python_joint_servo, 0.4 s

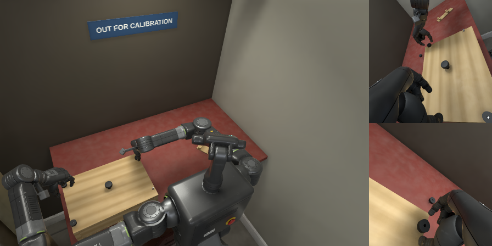R joints 86 -2 -88 89 47 -94 91, 466 121 983, 0 0 -100, 100 -5 0, 27, tips 15 18 124, 16 76 126, 6 43 74, -10 40 66, -22 39 59. L joints 82 93 -63 91 124 -91 -61, 337 479 1102, 0 0 -100, -41 91 0, 28, tips 15 -17 124, 15 -77 126, 7 -43 74, -10 -40 66, -22 -39 60. Torso joints 318. Base. Camera -318 369 2026, 59 -41 -69, -49 -87 9
right.servo_j([1.497, -0.028, -1.529, 1.553, 0.826, -1.637, 1.593])
right.gripper.move(0.027)
right.move_thumb(0.015, 0.018, 0.124)
right.move_index(0.016, 0.076, 0.126)
right.move_middle(0.006, 0.043, 0.074)
right.move_ring(-0.010, 0.040, 0.066)
right.move_little(-0.022, 0.039, 0.059)
left.servo_j([1.432, 1.620, -1.100, 1.596, 2.169, -1.591, -1.066])
left.gripper.move(0.028)
left.move_thumb(0.015, -0.017, 0.124)
left.move_index(0.015, -0.077, 0.126)
left.move_middle(0.007, -0.043, 0.074)
left.move_ring(-0.010, -0.040, 0.066)
left.move_little(-0.022, -0.039, 0.060)
torso.move(0.318)
base.move(0.000, 0.000, 0.000)

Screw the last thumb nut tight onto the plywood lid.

right.servo_j([1.522, 0.027, -1.500, 1.535, 0.857, -1.536, 1.414])
right.move_thumb(0.014, 0.017, 0.125)
right.move_middle(0.006, 0.044, 0.074)
right.move_little(-0.021, 0.039, 0.059)
left.move_thumb(0.016, -0.017, 0.124)
left.move_little(-0.021, -0.039, 0.060)
